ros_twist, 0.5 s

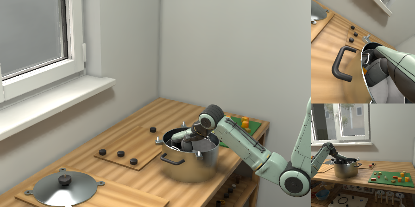R 548 122 832, 0 0 -100, 99 -12 0, 14, tips 20 34 149, 20 80 150, 8 53 76, -13 52 67. Base. Camera -448 1210 1662, 67 -64 -37, -68 -73 2

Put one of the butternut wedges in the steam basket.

twist: {linear: {x: 0.001, y: -0.002, z: 0.057}, angular: {x: 0.00, y: 0.00, z: 0.02}}
gripper: {position: 0.022}
thumb: {thumb_x: 0.002, thumb_y: -0.018, thumb_z: 0.000}
index: {index_x: -0.002, index_y: 0.014, index_z: 0.000}
middle: {middle_x: 0.000, middle_y: -0.001, middle_z: 0.005}
ring: {ring_x: 0.000, ring_y: -0.002, ring_z: 0.004}
cmd_vel: {linear: {x: 0.000, y: 0.000}, angular: {z: 0.000}}
